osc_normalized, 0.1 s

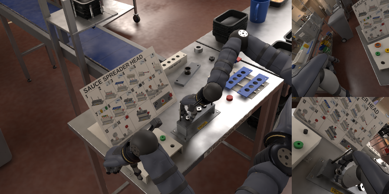R 474 43 78, 2 0 -100, 97 -23 2, 17, tips 15 31 124, 24 62 125, 6 63 125, -10 43 56, -22 42 51. L 460 499 249, 0 0 -100, -100 -9 0, 71, tips 15 12 123, 15 -104 124, 6 -44 75, -10 -40 66, -21 -39 60. Base. Camera 6 916 1070, 47 -59 -66, -83 -55 -9

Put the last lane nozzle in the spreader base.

[0.000, 0.000, 0.000, 0.000, 0.000, 0.000, 0.94, 0.000, -0.044, 0.013, 0.006, 0.025, 0.006, 0.000, 0.019, 0.006, 0.000, 0.000, 0.000, 0.000, 0.000, 0.000, 0.000, 0.000, 0.000, 0.000, 0.000, 0.000, -0.08, 0.000, -0.031, 0.000, 0.000, 0.037, 0.000, 0.000, 0.000, 0.000, 0.000, 0.000, 0.000, 0.000, 0.000, 0.000, 0.000, 0.000, 0.000]
